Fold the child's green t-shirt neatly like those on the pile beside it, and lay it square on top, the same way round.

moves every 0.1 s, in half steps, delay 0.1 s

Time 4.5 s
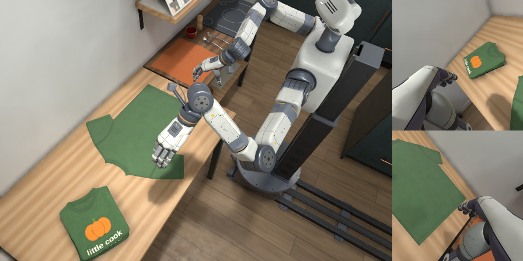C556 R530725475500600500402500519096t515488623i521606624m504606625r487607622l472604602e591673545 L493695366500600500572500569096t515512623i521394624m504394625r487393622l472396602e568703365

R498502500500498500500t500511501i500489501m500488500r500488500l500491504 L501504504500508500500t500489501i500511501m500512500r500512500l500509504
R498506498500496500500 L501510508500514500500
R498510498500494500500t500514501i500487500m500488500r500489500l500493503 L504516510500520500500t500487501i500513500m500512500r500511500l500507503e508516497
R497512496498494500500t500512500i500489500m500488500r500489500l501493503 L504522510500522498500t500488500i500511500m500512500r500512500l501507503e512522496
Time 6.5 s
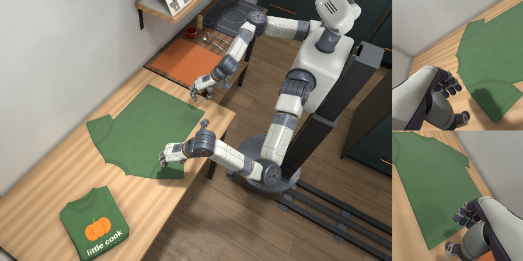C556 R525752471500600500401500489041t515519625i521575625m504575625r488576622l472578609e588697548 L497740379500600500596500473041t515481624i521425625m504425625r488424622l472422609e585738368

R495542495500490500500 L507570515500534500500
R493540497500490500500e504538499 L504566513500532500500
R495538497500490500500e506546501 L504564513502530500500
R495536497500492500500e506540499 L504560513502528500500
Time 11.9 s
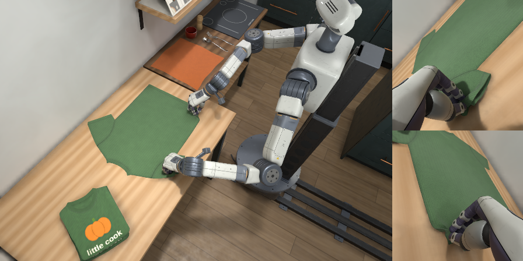C556 R519776468498600499403497474000t515537626i521549625m504551626r487548622l472550609e590719544 L497776389497600502573503432000t514464626i521450626m504450626r487452622l472450609e591750374

Rt503526489i498489495m501493496 L500510498t503479492i498512495m500505497
R498508500t504533484i498484493m501490495 Lt504469486i498518492m501508495
Rt504531485 Lt505466484i498520491m501509495
hold
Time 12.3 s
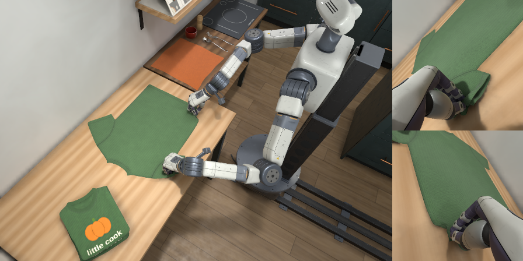C556 R519776468498600499403497474000t515541625i521548625m504551626r488547622l472549609e590719544 L497776388497600502573503432000t513462625i521450626m505450626r488453622l472451609e591751374

hold
R498508500
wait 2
R500500498 L500502498
R502492498e502508500 L502494498
R506484497e505512503 L508484497
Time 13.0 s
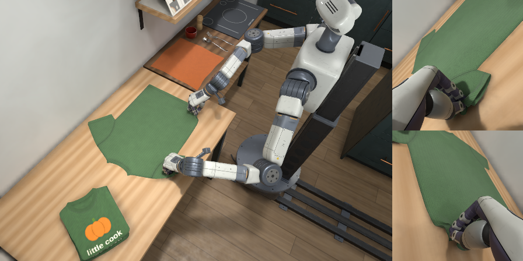C556 R519775468498600499403498474000t514542624i521548625m504551626r488547622l472549609e590720544 L497776388498600502573503432000t513461625i522451625m504450625r488453622l472451609e591750374

R514478498i498484492m501490495e503508506 L513476496
R522476496e502500510 L521476494
R527480493 L527480491
R531486491 L531486491
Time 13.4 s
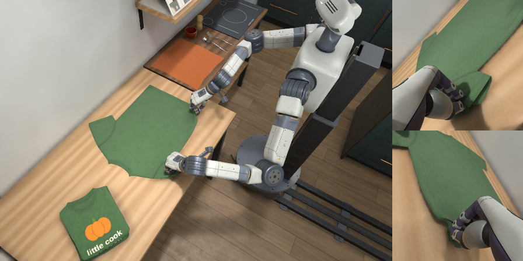C556 R523772467498600499403497474000t514543624i521549625m504551626r488547622l472549609e591721545 L500772387498600502573503432000t513461625i522451625m504450625r488453622l472451609e592750373

R535490490 L535490492
R537494490 L537494492
R533498490 L535496492
R521500494 L521500494
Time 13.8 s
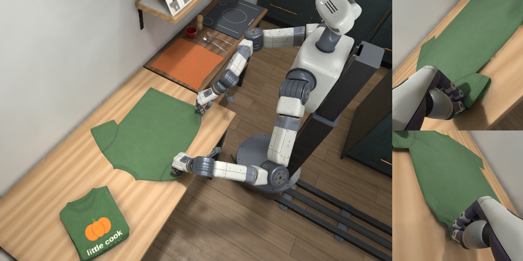C556 R530770465498600499403497474000t514543624i520549625m504551626r488547622l472549609e591720548 L507770385498600502573503432000t513461625i522451625m504450625r488453622l472451609e598751373

L508502497
hold
hold
hold
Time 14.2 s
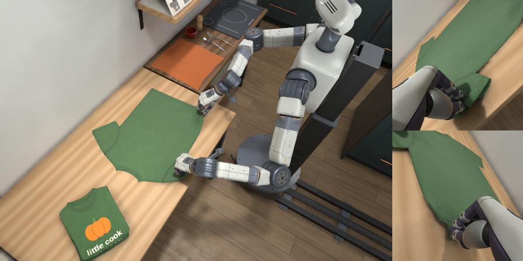C556 R531770465498600499403498474000t514543624i520549625m504551626r488547622l472549609e591720548 L509770385498600502573503432000t513461625i522451625m504450625r488453622l472451609e600752373

hold
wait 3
R512500496 L510498496
R523500494 L521498494
R531500493 L531500493
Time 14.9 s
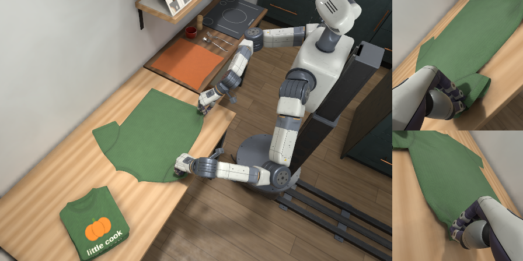C556 R532770464498600499403498474000t514543624i520549625m504551626r488547622l472549609e591720548 L509770385498600502573503432000t513461625i522451625m504450625r488453622l472451609e601752373

R535500490 L537500492
R540500487e505512503 L541500489
R545500488 L542500487
R549500488 L546498486
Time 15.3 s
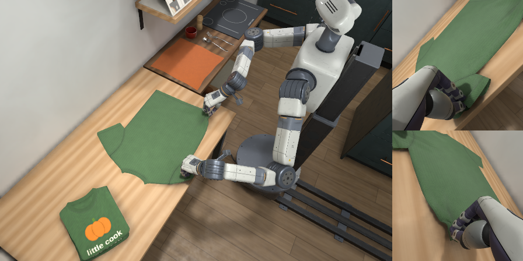C556 R540770462498600498403497474000t514543624i520549625m504551626r488547622l472549609e592722549 L518770382497600502573503432000t513461625i522451625m504450625r488453622l472451609e609754374

R549500488 L549498488
R550500486 L551500487
R550498486e507524493 L551500487
R548498486e512540490 L548500486
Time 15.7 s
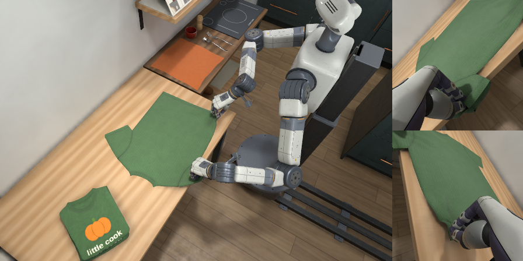C556 R550769459498600499403497474000t514543624i520549625m504551626r488547622l472549609e592724549 L528769380497600502573503432000t513461625i522451625m504450625r488453622l472451609e617755375

R546500486e511534490 L544498486
R543500489e505516491 L543500489
R539500489e501506492 L539500491
R533500490e501504492 L533500490
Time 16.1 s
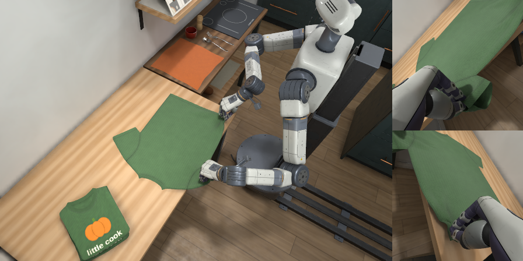C556 R559769457498600499403497474000t514543624i520549625m504551626r488547622l472549609e594729547 L536769377498600502573503432000t513461625i522451625m504450625r488453622l472451609e623756376

R527500491e501504494 L525498492
R515500495 L513500496
L506500499
hold
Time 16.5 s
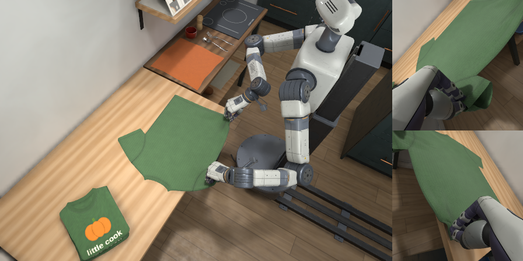C556 R564769455498600499403497474000t514543624i520549625m504551626r488547622l472549609e594729546 L542769376498600502573503432000t513461625i522451625m504450625r488453622l472451609e627756377

hold
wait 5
R500500500500500502500
hold
hold
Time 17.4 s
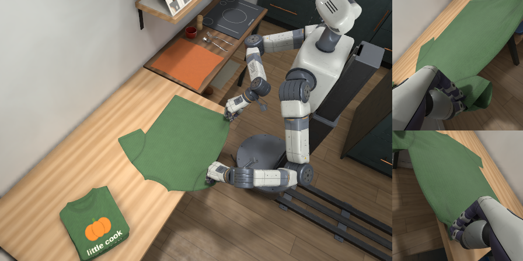C556 R564769455497600499403497474000t514543624i520549625m504551626r488547622l472549609e594729546 L542769376498600502573503432000t513461625i522451625m504450625r488453622l472451609e627756377

hold
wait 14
R498494502497500496500 L496488503498500498500
R494488503497500492500 L490474504497500496500
R491484506496500490500 L487464506497500492500
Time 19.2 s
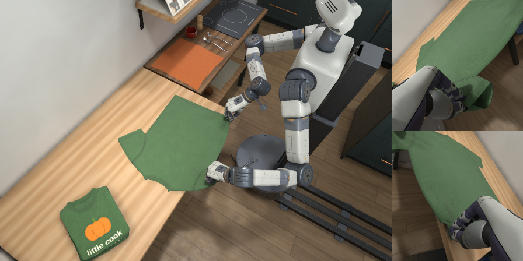C556 R564768456499600498403499474000t514543624i520549625m504551626r488547622l472549609e594729547 L541767376499600501573501432000t513461625i522451625m504450625r488453622l472451609e626755376

R489484506494500491500 L483462509496500490500
R485484507494500489500 L480458512494500491500
R483482507494500489500 L474456513494500491500e467456459
R479482510494500487500 L468456515494500489500e465440451
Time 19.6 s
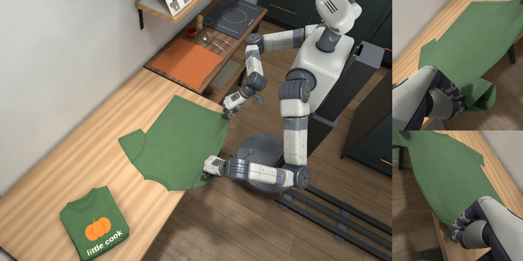C556 R561765457507600494404505474000t514543624i520549625m504551626r488547622l472549609e594728548 L537758378505600498573494432000t513461625i522451625m504450625r488453622l472451609e619749369

R480484512494500487500e496482515 L463456518494500487500e452442457
R476484512493500485500e493466519 L457456521494500487500e438450468
R474486513491500485500e491460520 L449460525494500487500e431452475
R472488515491500483500e491458520 L446468527494500487500
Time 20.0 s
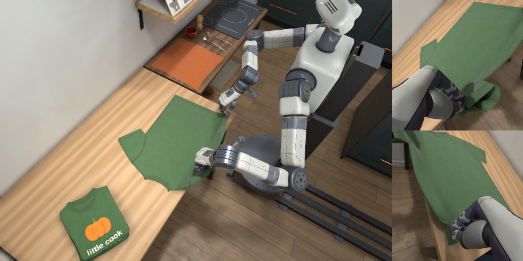C556 R557761459517598489405514474000t514543624i520549625m504551626r488547622l472549609e593723552 L529749382515599493572484432000t513461625i522451625m504450625r488453622l472451609e607737362

R470490515491500483500e493460519 L442472530494500487500
R468494515491500485500e494466513 L439480533494500487500
R468498515491500485500e498480511 L436486531494500487500
R470502515491500485500e499488508 L438494531494500487500
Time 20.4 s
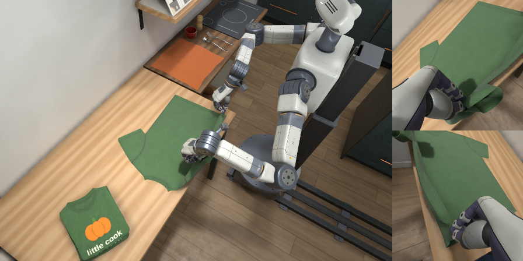C556 R552760462527595484406522473000t514543624i520549625m504551626r488547622l472549609e591717554 L518745388524597489570475433000t513461625i522451625m504450626r488453622l472451609e595729360

R472504515491500485500e499486508 L440502530494500489500
R472506515493500485500e498490502 L442510530492500489500
R472508515493500485500 L444514528492500489500
R476510512492500487500 L448520527494500489500
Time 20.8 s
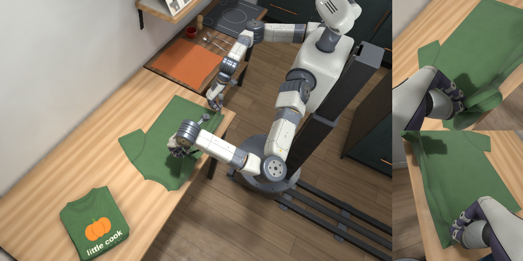C556 R546761465537590479409530471000t514543624i520549625m504551626r488547622l472549609e591714555 L506746394532593484567465435000t513461625i522451625m504450626r488453622l472451609e581716360

R479512510492500487500 L453522524496500490500
R483514509494500489500 L461524519497500492500
R485512509496500490500e499500494 L466524516495500493500
R487512506496500490500e497490494 L472524515495500493500
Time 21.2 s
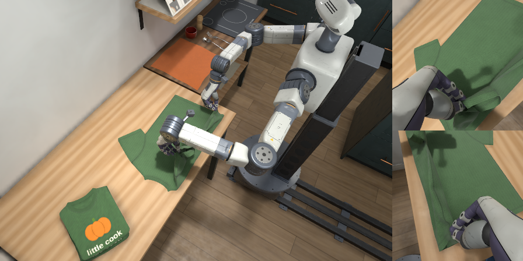C556 R542763467546585474413537469000t514544624i520550625m504551626r488547622l472549609e591717554 L497751399540590480564458436000t513461625i522451625m504450626r488453622l472451609e568701365

R487510506497500492500e497492494 L478522512497500494500
Rt505528486e497496496 L487514506
hold
hold
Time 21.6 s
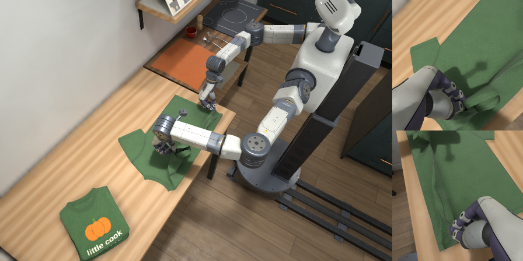C556 R541765467549583473414540469000t513545623i520550625m504549625r488547622l472549609e591715553 L493754400542588479563455437000t513461625i522451625m504450626r488453622l472451609e564696368

R500500500
hold
hold
Rt503511496i500493497m500498498r500504499l500504500
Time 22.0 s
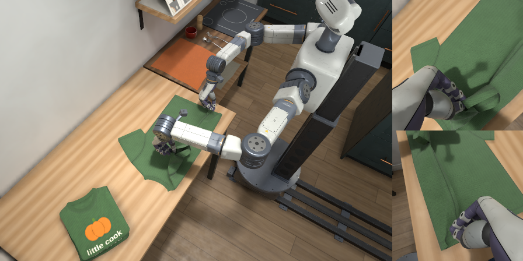C556 R541765467548583473414540469000t513545623i520550625m504549625r488547622l472549609e591715553 L494754400542588479563455437000t513461625i522451625m504450626r488453622l472451609e564696368

hold
Rt503513495i499491496m501497498r500503500
Rt503514494m501496498
Rt502508497i499493498m500498499
Rt501501499i500497499m500499500
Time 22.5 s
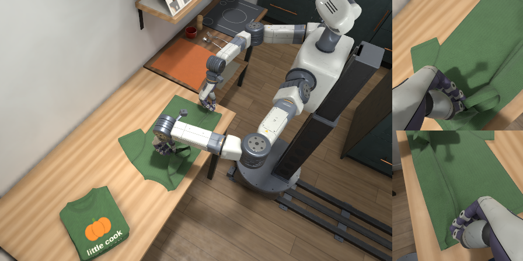C556 R541765467548583473414540469000t514545623i521551626m504550625r488551622l472553609e591715553 L494754400542588479563455437000t513461625i522451625m504450626r488453622l472451609e564696368

Rt501499500i501498499m499500500
Rt501499500
Rt501501499
Ri500502500m501500500
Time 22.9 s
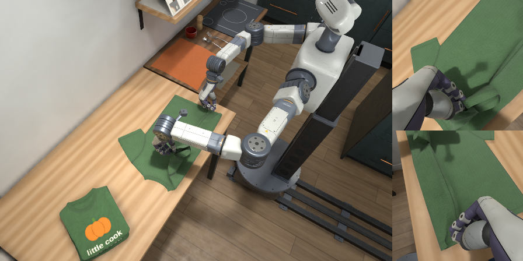C556 R541765467548583473414540469000t513540624i522548625m503550625r488551622l472553609e591715553 L494754400542588479563455437000t513461625i522451625m504450626r488453622l472451609e564696368

hold
Rt501504498i500501500m501499499
hold
Rt501504499 L496504503
R496504501 L491510506
R492508503 L485516509
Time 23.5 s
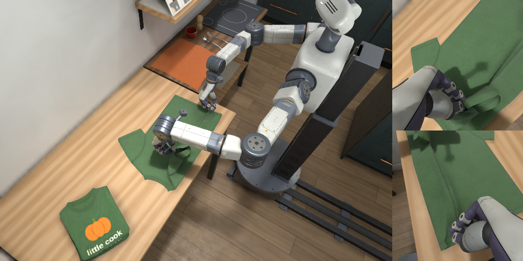C556 R540765468548583473414540469000t513540624i521548625m504550625r488551622l472553609e591715553 L493755401542588479563455437000t513461625i522451625m504450626r488453622l472451609e563695368

R491510506 L480522512
R491512506i501502501 L478526512
R489514506 L478532512
R489514506 L478534512e466474530
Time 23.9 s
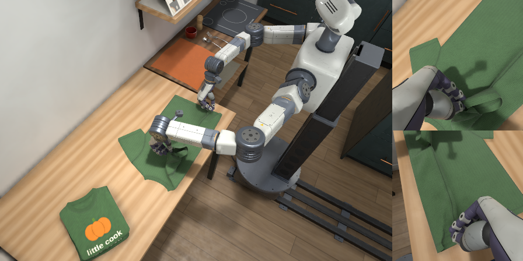C556 R539767469548583473414540469000t513541624i522549625m504550625r488551622l472553609e591716553 L489759403542588479563455437000t513461625i522451625m504450626r488453622l472451609e559692371

R490516504 L480536512e467472532
R490516504 L482536511e471476531
R492516503i499499499 L485536509e472486529
R494514503 L487532504
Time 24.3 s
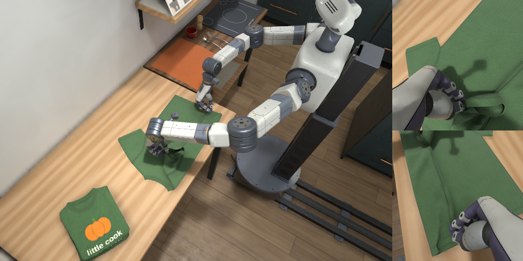C556 R536770470548583473414540469000t513541623i522550626m504550625r488551622l472553609e591718551 L485767405542588479563455437000t513461625i522451625m504450626r488453622l472451609e552686379

R494512503 L488528504
R496508503 L492520503
Rt502508498i500497499m500496499r500496500l500496500 L496510503
Rt503519493i499491496m500493498
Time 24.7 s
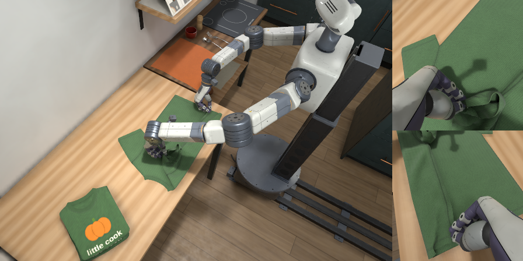C556 R536772470548583473414540469000t513541624i521548625m504550625r488551622l472553609e591719551 L483772406542588479563455437000t513461625i522451625m504450626r488453622l472451609e549686382

Rt505529487i498485493m501491496
Rt505529486
hold
Ri499484492
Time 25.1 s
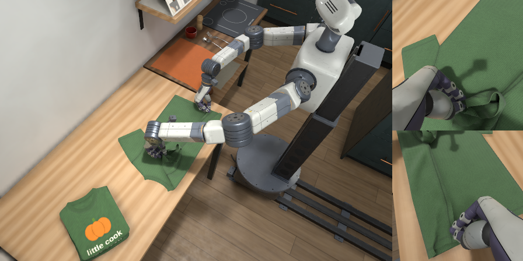C556 R536772470548583473414540469000t512545623i520548625m505551626r488547622l472549609e591719551 L483772406542588479563455437000t513461625i522451625m504450626r488453622l472451609e549686382

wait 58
L494500503
L489500506
L485498507
L483498509
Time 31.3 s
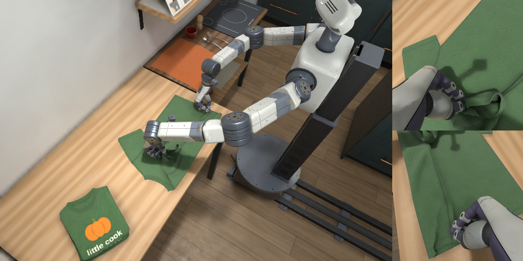C556 R536772470548583473414540469000t512545623i520548625m505551626r488547622l472549609e591719551 L482772407542588479563455437000t513461625i522451625m504450626r488453622l472451609e547686384

L481500509
L479502510
L483502509
L487502506
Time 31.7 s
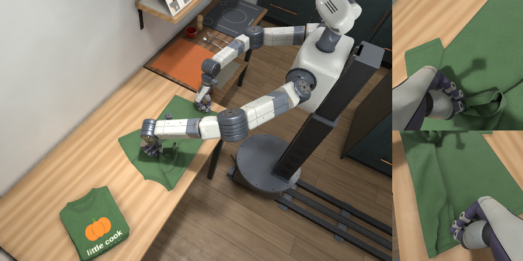C556 R536772470548583473414540469000t512545623i520548625m505551626r488547622l472549609e591719551 L478772408542588479563455437000t513461625i522451625m504450626r488453622l472451609e545686388

L493500505
hold
hold
hold
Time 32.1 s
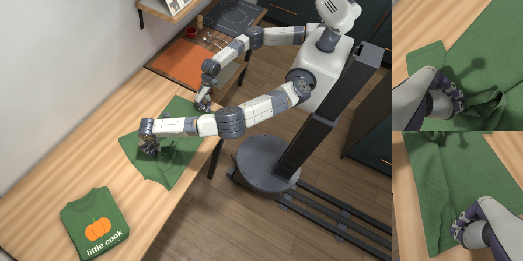C556 R536772470548583473414540469000t512545623i520548625m505551626r488547622l472549609e591719551 L477772409542588479563455437000t513461625i522451625m504450626r488453622l472451609e543687390

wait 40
R502494498 L504486497
R504488497 L509470494
R508484497 L513456492
R510482496 L517450491500500498500
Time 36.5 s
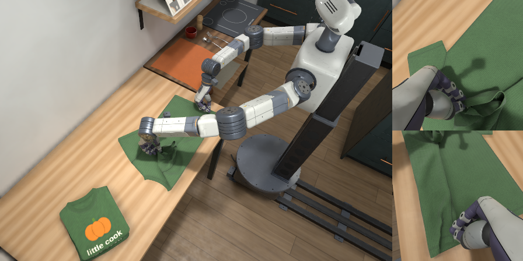C556 R536771470548583473414540469000t512546623i520548625m505551626r488547622l472549609e591718551 L477769409542588479563455437000t513461625i522451625m504450626r488453622l472451609e545685388

R509480494 L520446488
R511478494t505518493i499491496m499493496r500504500l500502500 L526444487
R515478493t504512495i500495497m499496497l500504500 L534442482
R517476491t503504498i501498499m499498498 L541440479e547506452
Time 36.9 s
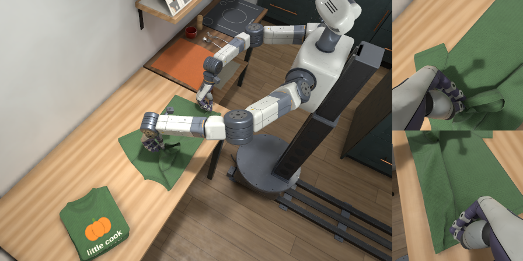C556 R538767469548583473414540469000t512546623i520549625m504551626r488549622l472550609e591716553 L482757406542588479563455437000t513461625i522451625m504450626r488453622l472451609e553683379

R519478491t502498499i502500500m500499499 L549442476e554524446
R520478488t502499499 L554448473
R522482488t501500500 L558456472
R524484486t501501500 L562462469
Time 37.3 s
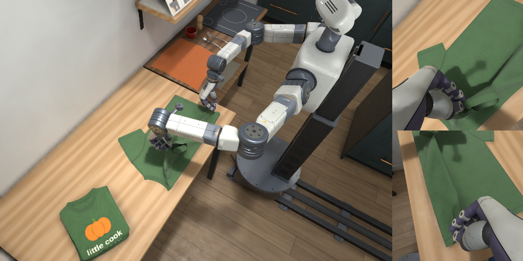C556 R542762466548583473414540469000t513543622i522550625m503552626r488551622l472553609e591714554 L493745401542588479563455437000t513461625i522451625m504450626r488453622l472451609e564694368

R524488488500500498500 L564470469
R526492487 L565480467
R526496487 L565492467e538578496
R524498488 L561502467e543552491
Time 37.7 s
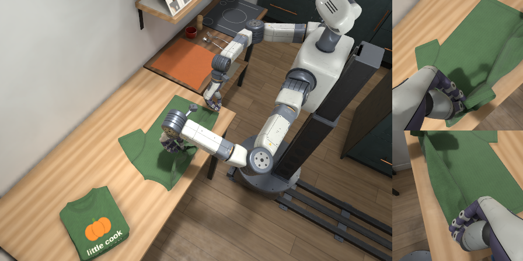C556 R547760464549583473414540469000t513543623i522550625m504552626r488551622l472553609e591713555 L504740396542589480563456437000t513461625i522451625m504450626r488453622l472451609e570714366

R520502488 L556510470e544532486
R519504491 L548514474e544524486
R517506491 L541518479e542516487
R513504494 L534514482e536510488
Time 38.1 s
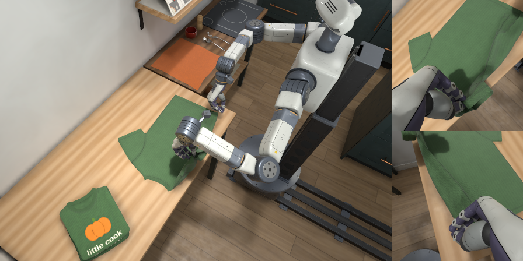C556 R551760462549583473414540469000t513543623i522550625m504552626r488551622l472553609e591713555 L515742389542588479563455437000t513461625i522451625m504450626r488453622l472451609e579723364

R508502497m500498500 L519508491e523504492
Rt501502500 L508504497e508500497
R500500500i499499500m501498499
hold
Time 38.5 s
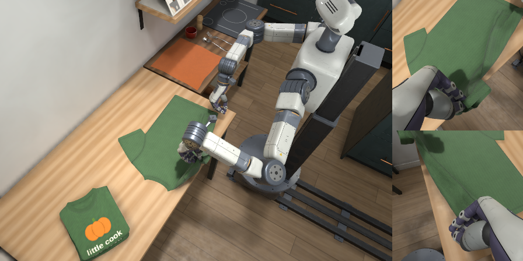C556 R553760461549583473414540469000t513543623i522551626m503551626r488551622l472553609e591713555 L520744387542588479563455437000t513461625i522451625m504450626r488453622l472451609e584724362

hold
Ri500498499m500498499
hold
hold
